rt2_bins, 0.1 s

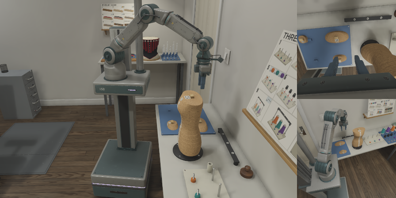R 307 553 299, 0 0 -100, 99 13 0, 44. Base. Camera 1455 406 740, -90 -12 -42, -12 99 -2

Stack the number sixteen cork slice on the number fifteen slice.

0 119 131 112 128 128 128 153 128 128 128
